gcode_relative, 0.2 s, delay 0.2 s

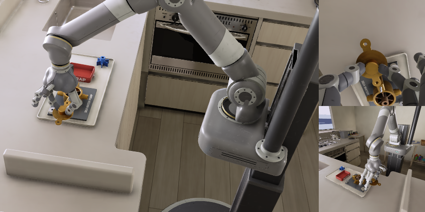R 658 127 101, 0 0 -100, 99 -15 0, 24, tips 0 -25 175, 30 96 176, 0 22 177, -30 98 175. Camera 109 1155 1150, 15 -74 -66, -95 -29 11

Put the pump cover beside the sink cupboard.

G91 G1 X-3.0 Y16.6 Z-28.4 A0.0 B0.0 C0.0 S9.8
